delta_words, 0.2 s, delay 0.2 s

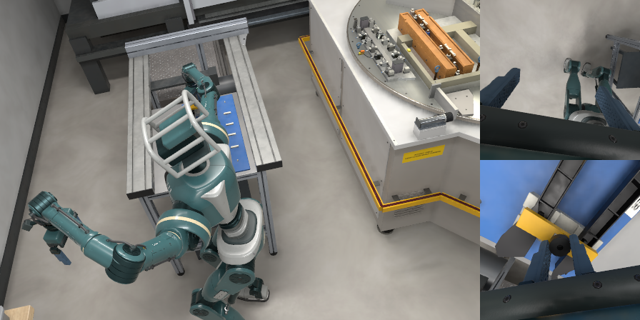R -428 1479 1813, 0 100 -1, -55 -1 -84, 28. L -678 1113 735, 0 100 0, 12 0 99, 110. Base. Camera 1560, -10 73 68, 99 14 0

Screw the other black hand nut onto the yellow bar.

R right 0 ccw 55 open 10 L right 0 B500500500
